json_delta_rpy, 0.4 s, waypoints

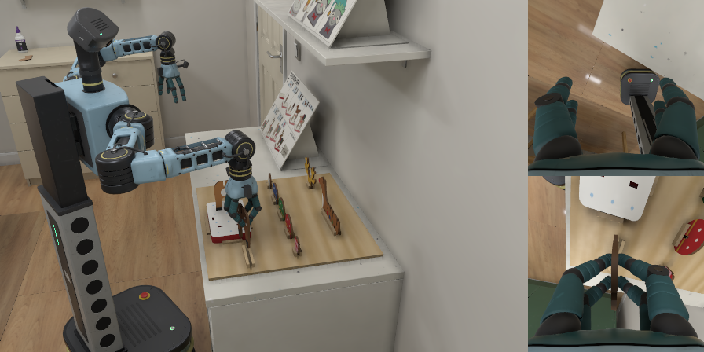R 209 -552 129, 0 0 -100, 98 -21 0, 0, tips 19 -8 130, 19 7 130, -19 6 130, -19 -10 131. L 459 278 218, 0 0 -100, 0 -100 0, 112, tips 19 66 131, 19 -66 131, -19 -66 131, -19 66 131. Base. Camera -449 -1502 878, 54 70 -47, 78 -62 -2

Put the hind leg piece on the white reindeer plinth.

{"right": {"position": {"x": 14.1, "y": 57.5, "z": -0.1}, "rotation": {"roll": 0.3, "pitch": 0.2, "yaw": 40.3}, "thumb": {"thumb_x": -0.1, "thumb_y": 22.7, "thumb_z": -12.8}, "index": {"index_x": 0.0, "index_y": -32.4, "index_z": -23.5}, "middle": {"middle_x": 0.0, "middle_y": -34.0, "middle_z": -25.8}, "ring": {"ring_x": 0.0, "ring_y": 35.2, "ring_z": -25.6}}, "left": {"position": {"x": 0.1, "y": -0.2, "z": -0.1}, "rotation": {"roll": -0.1, "pitch": 0.0, "yaw": 0.0}}, "base": {"forward": -0.1, "left": -0.1, "turn_left": 0.0}}
